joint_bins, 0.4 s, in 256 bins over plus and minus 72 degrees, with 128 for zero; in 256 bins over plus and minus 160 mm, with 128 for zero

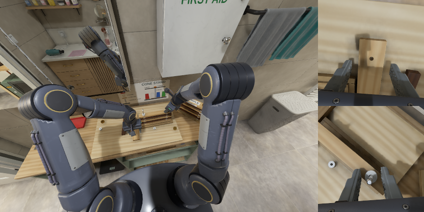R joints -30 33 -40 109 39 32 98, 499 -168 149, 30 30 -91, 71 -70 0, 32. L joints -13 45 6 110 -39 39 52, 416 79 62, 0 0 -100, -1 100 0, 62. Torso joints 513. Base. Camera 49 -16 743, 63 -13 -76, -20 -98 0

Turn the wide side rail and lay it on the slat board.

128 128 128 128 128 128 128 75 128 136 124 127 124 121 130 144 128 128 128 128
